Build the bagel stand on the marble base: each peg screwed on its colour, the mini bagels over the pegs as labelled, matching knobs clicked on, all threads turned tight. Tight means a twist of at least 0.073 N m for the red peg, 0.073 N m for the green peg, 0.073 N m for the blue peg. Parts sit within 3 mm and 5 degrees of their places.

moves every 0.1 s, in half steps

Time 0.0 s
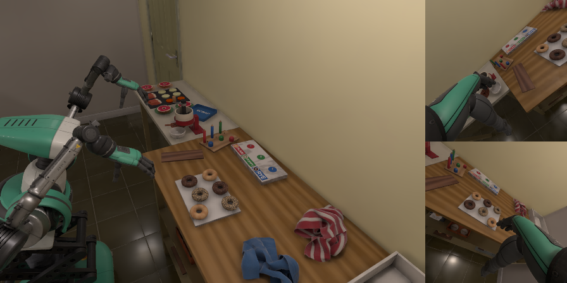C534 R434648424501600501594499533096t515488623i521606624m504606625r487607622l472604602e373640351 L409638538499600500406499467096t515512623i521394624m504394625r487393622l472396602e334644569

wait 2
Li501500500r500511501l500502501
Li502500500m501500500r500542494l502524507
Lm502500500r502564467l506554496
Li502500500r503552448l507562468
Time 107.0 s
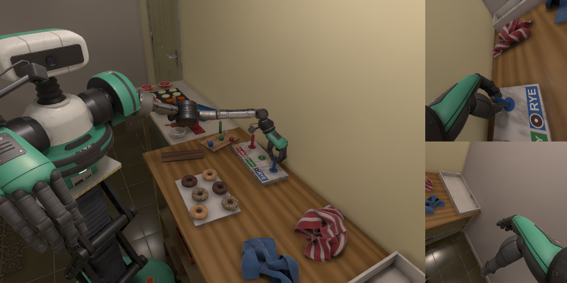C534 R442575317501600500584499446096t515488623i521606624m504606625r487607622l472604602e339550333 L574687494500600500424500565007t515464624i524442625m506442624r490458556l478458551e475633506

Lt501489497i499505499m500503499
L501500496501496502500t500499500i500501500m500501500
L501500496500482500500t500501500i500499500m500499500r500501501
L499500498500466500500t500501500i500498500m500498500
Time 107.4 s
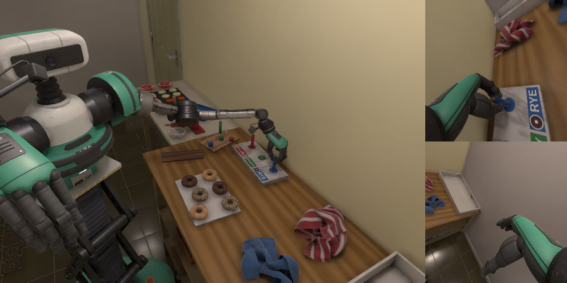C534 R442575317501600500584499446096t515488623i521606624m504606625r487607622l472604602e339550333 L575686494500600500421500561010t514467625i524442625m506442625r490458556l478458551e474634507

L499500498500442500500t500500499i500497500m500497500
L499500498500422500500t501501499i500497500m500497500l500501500
L498500494499410498500t501502500
L499498496499406498500t501501500
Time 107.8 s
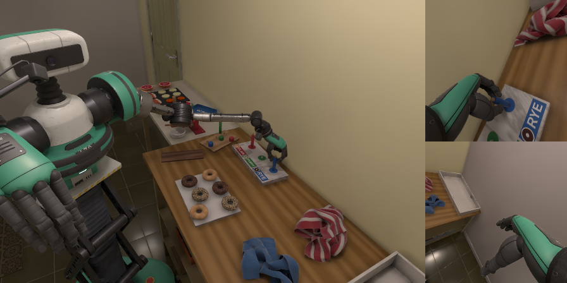C534 R442575317501600500584499446096t515488623i521606624m504606625r487607622l472604602e339550333 L574687494500600500401500514015t515469624i524439625m506438624r490459557l478459551e468639512

L499500498499404498500t500502500i500499500r500500502l500500501
L499500498500404500500t500501500i500499500m500499500r500500504l501501503e518510458
L500500500500404500500i500498500m500499501r500501504
L501500502500404500500r500502503l501502503
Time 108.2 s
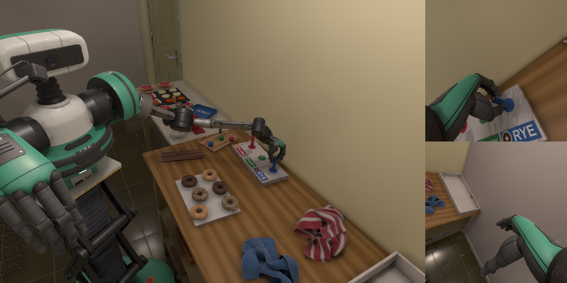C534 R442575317501600500584499446096t515488623i521606624m504606625r487607622l472604602e339550333 L574687494500600500415500448018t515470624i524437625m506437625r490460560l478460554e470641505

L498500501500402500500r500501503l501502503
L497500499500406500500m500499500
L497500497503438501500r500500502l500500502
Lr500500502l500500502
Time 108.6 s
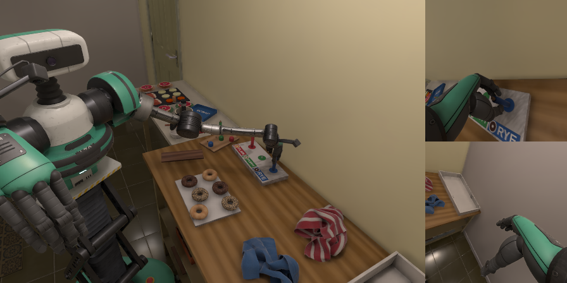C534 R442575317501600500584499446096t515488623i521606624m504606625r487607622l472604602e339550333 L575687494501600500459500409019t515470624i524436625m506436625r491461563l479462557e479637488

L498500501501494502500
Ll500500502
L498498501r500499501
hold
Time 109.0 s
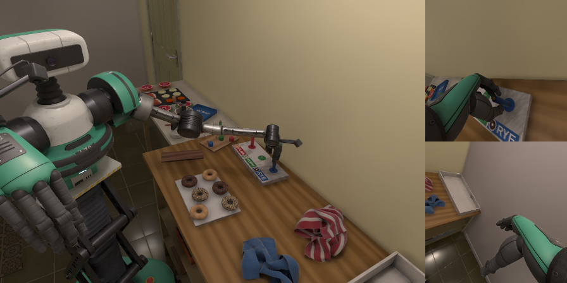C534 R442575317501600500584499446096t515488623i521606624m504606625r487607622l472604602e339550333 L574687494500600500462500408019t515470624i524436625m506436625r491461565l479462558e480636487

Ll500499501
Lt500498500i500501500m500502500
L500500500500502500500t500495500i500504500m500505500
hold
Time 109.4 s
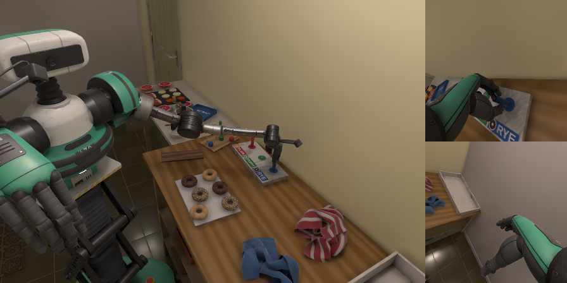C534 R442575317501600500584499446096t515488623i521606624m504606625r487607622l472604602e339550333 L574687494500600500461500408016t515469624i524437625m506438625r491460566l479461560e480636487

L499500503500502500500t500495500i500504500m500505500
L500498500500506500500t500500499i499500500m500501500
L500498500500526500500t501493498i499503499m500503498l500500499
L500500500500552500500t501486495i498506498m500506497r500500497l500500497
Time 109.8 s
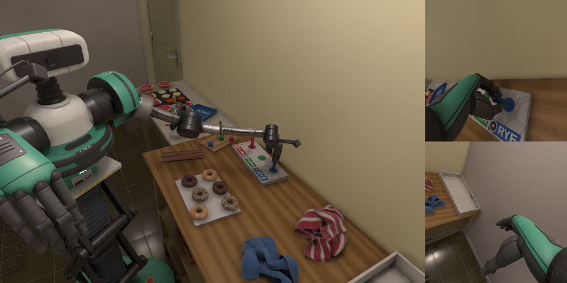C534 R442575317501600500584499446096t515488623i521606624m504606625r487607622l472604602e339550333 L574687494500600500454500411011t515466624i524439625m506440626r491460566l479461560e478638489

L500500500501580502500l501500497
L500498500501600502500i499506498e453514594
L502500499500610500500r499500497l501499498
L501500497498612501500t501486495i499507498m499507497l501500498
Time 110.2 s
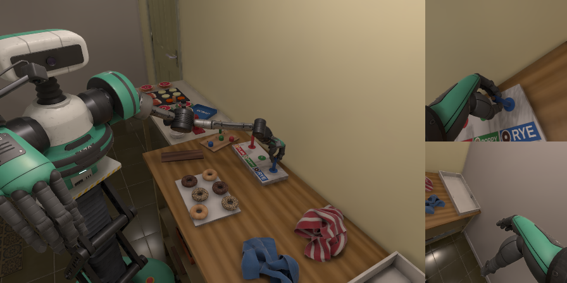C534 R442575318501600500584499446096t515488623i521606624m504606625r487607622l472604602e339550333 L574687494499600501409500459008t515464624i523440625m507441625r490460562l479461556e469641507

L501498497498606501500t501484494i499508497m499508496r500500497l500500498
L501500497500598500500t502483494r500499497l500500498
L502500499500592500500l500500498
L503500501501590502500r500499497l500499498
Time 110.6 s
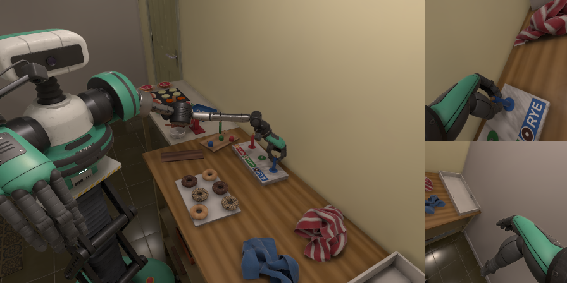C534 R442575318501600500584499446096t515488623i521606624m504606625r487607622l472604602e339550333 L574687494500600501405499530007t515464624i524442624m506442625r490459559l479460554e468637513

L502500499501584502500
L501500497498554501500
Lt501483493r499499499l500499499
L501500496500504500500
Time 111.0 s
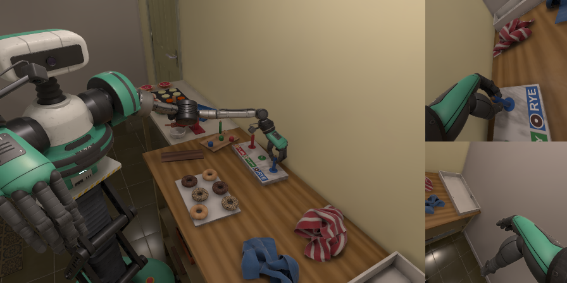C534 R442575317501600500584499446096t515488623i521606624m504606625r487607622l472604602e339550333 L574687494500600500424500565007t516464624i524442624m506443624r490459557l478459552e475632507

hold
Lt500487495i499505498m500504498r500499499
Lt500495499i500502500m500502500r501500500
L501500496501496502500t500501500i500499500m500499500
L501500497501482502500t500501500i500498500m500498500r500501500
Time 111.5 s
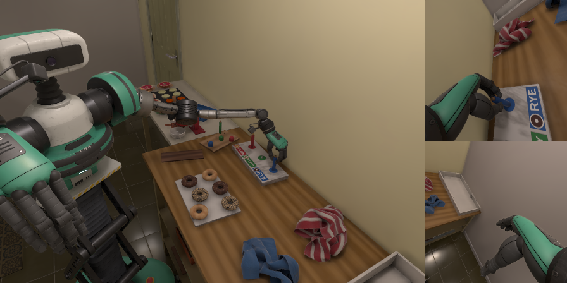C534 R442575317501600500584499446096t515488623i521606624m504606625r487607622l472604602e339550333 L575687494501600500424500565009t516466624i524441625m506442625r490458556l478459552e475633507

L499502498500466500500t500501500i500497500m500497500
L498502494500440500500t500501500i500497500m500497500e461540521
L499498496499416498500i500499500e461546511
L499498498499402498500
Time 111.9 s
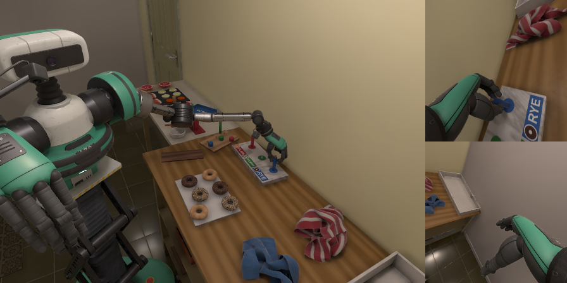C534 R442575317501600500584499446096t515488623i521606624m504606625r487607622l472604602e339550333 L574687493499600500404499529015t516468624i524438624m506439625r490459556l478459552e468639510

L500498500499400498500
L499500498499400498500m500499500r500501502l500501501
L500498500499398498500t500501500i500499500m500499500r500501504l500500502
L500498500500398500500r500500503l500500502
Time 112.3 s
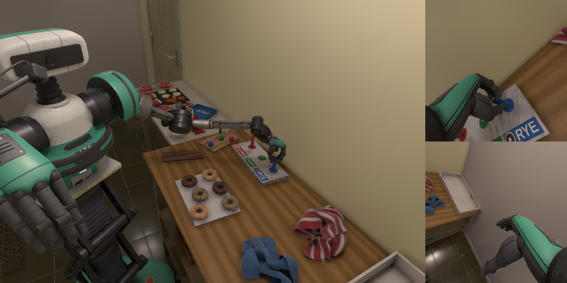C534 R442575317501600500584499446096t515488623i521606624m504606625r487607622l472604602e339550333 L574687494500600499409500458015t516468624i524439624m506438625r490460558l478459552e468644504

L498500501503400501500r500500502l500500502
L498500501503404501500m500499500r500500503
L500498500502410499500i500499501r500500504l501502503
L497498499502436499500t499501500m501499501l501502503
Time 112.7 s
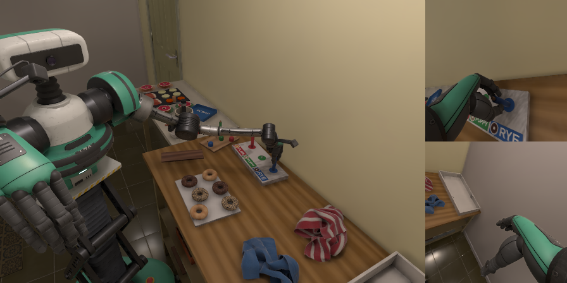C534 R442575317501600500584499446096t515488623i521606624m504606625r487607622l472604602e339550333 L575687494501600499456499410017t516469624i524437625m506437625r490460562l478460555e478638487

Li500499501r500500503l501501504
Lr500500502l501501502
L498498501501500502500r500500502l500500502
hold
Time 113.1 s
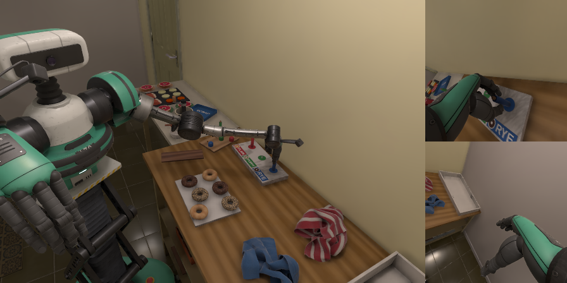C534 R442575317501600500584499446096t515488623i521606624m504606625r487607622l472604602e339550333 L574687494500600500468500405018t515470624i524436626m507436626r490460565l479461559e481635483

hold
Li500502500m500502500
L502498499t500496501i500506500m500506500
L503498501500502500500
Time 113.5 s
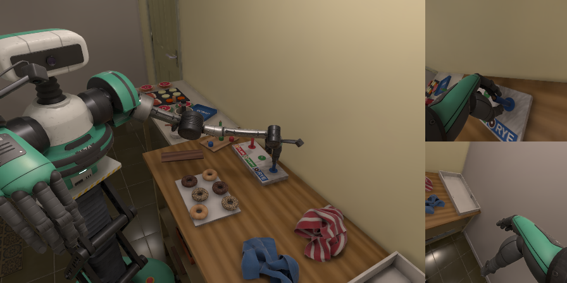C534 R442575317501600500584499446096t515488623i521606624m504606625r487607622l472604602e339550333 L574687494500600500468500405016t515469624i524438626m507438626r490460566l479461559e481634483

L500500500500508500500t500495500i499505500m500505500
L500500500500530500500t500498499i499503499m500502499
L499500498500554500500t501491497i499506498m499505497r500500499l500500499
L499500498500574500500t501485495i498509497m499508496r500500497l501500497
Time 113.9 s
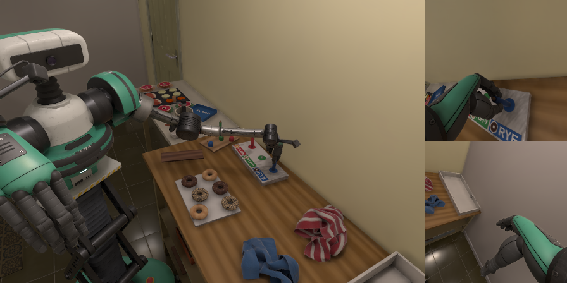C534 R442575317501600500584499446096t515488623i521606624m504606625r487607622l472604602e339550333 L574687494500600500449500414010t515466624i524441626m506441625r490460566l478461559e477640489

L499498498501586502500t502481493i498510496m499509496
L500498500501592502500i498510496m500509496r500500497e459514581
L502498499500594500500i498511496m500510496r500500497l501499498
L501498497498594501500l501499498
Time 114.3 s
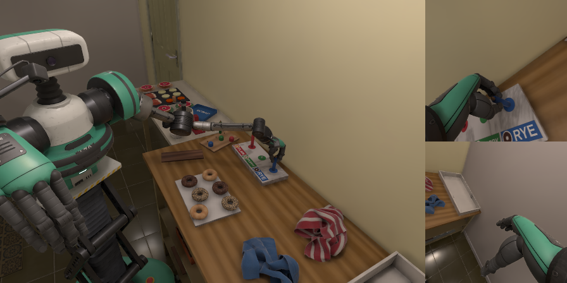C534 R442575318501600500584499446096t515488623i521606624m504606625r487607622l472604602e339550333 L574687494499600501407500463007t515464624i524442625m506442625r490460562l479461556e468644505

L501498497498592501500r500500497l500500498
L501498497500592500500t502482493r500500497l500500498
L501500497501592502500
L500500500501592502500t502481493r500499497l500499498
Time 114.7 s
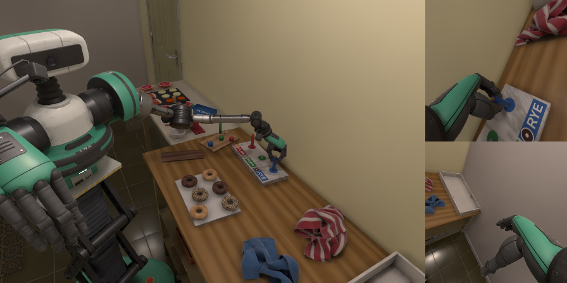C534 R442575318501600500584499446096t515488623i521606624m504606625r487607622l472604602e339550333 L575687494500600501404499528007t515465624i524443625m506443625r490460559l479460553e469639510

L500500500499586503500
L499500498498556501500
L499500496500524500500
Li498508497m500507496r499499499l500499499
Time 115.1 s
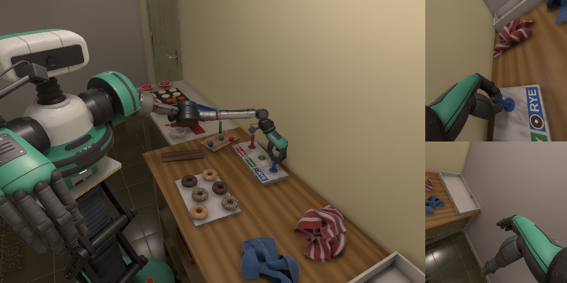C534 R442575317501600500584499446096t515488623i521606624m504606625r487607622l472604602e339550333 L575687494500600500424500565007t515466624i524443625m506443625r490459557l479460552e475633505

hold
Lt501486495i499506497m500506497
L499500498t500495499i500502499m500502499r501500500
L497500499500496500500t500501500i500499500m499500500r501501501l500501501
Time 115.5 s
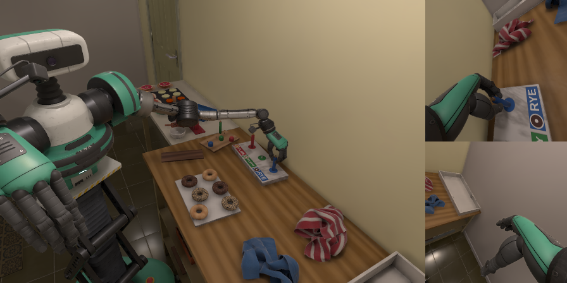C534 R442575317501600500584499446096t515488623i521606624m504606625r487607622l472604602e339550333 L575687494500600500424500565008t515466624i524443625m506443625r490458556l478459551e475633505

L498500501500482500500t500501500m500499500
L498500501500466500500t500502500i500498500m500498500
L500500500502440499500t500502500i500498500m500497500
L499498498499418498500t501504500i500496500m500496500
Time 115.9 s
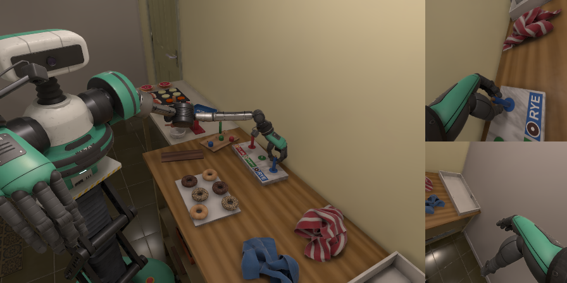C534 R442575317501600500584499446096t515488623i521606624m504606625r487607622l472604602e339550333 L575687494499600501407499537014t514469624i524441625m506440625r491459557l478460552e471637509

L499498496499408496500t500502500
L499498498499406498500i500496500m500497500r500501502l501501503
L499498498499404498500r499499505
L502498499499402498500r499500505
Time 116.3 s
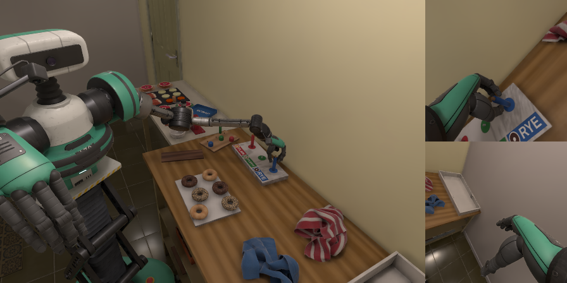C534 R442575317501600500584499446096t515488623i521606624m504606625r487607622l472604602e339550333 L574687494500600500405500470019t515471624i524436625m506437625r490459560l479460555e467642509

L501500497500404500500l500500502
L500500500500404500500r500500502
L498500501500402500500r500500502l500500502
L497500499500408500500r500500502
